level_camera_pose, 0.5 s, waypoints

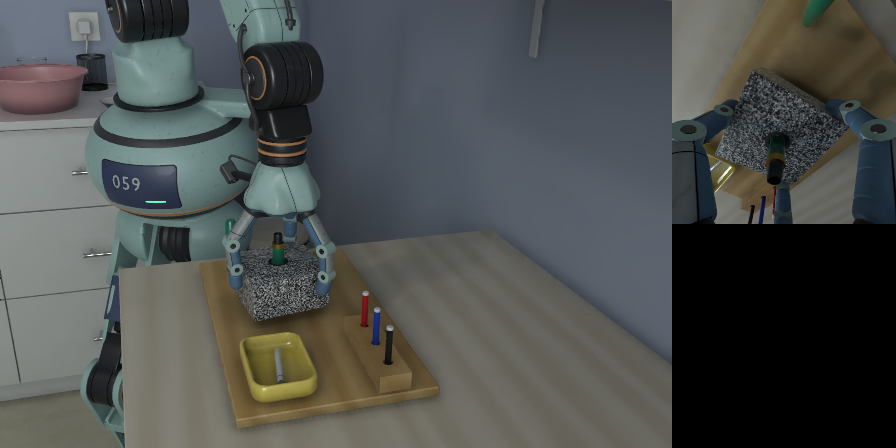R -60 388 786, 0 100 1, 91 0 42, 108, tips 0 -62 148, 53 29 147, -56 30 147. Base. Camera 446, 1 38 93, 100 -2 0
R485597446500600501591500542108t500500500i500500500m500500500 B500500500

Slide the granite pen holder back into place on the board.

R486597446500600500595500530093t500518500i466487496m535485497
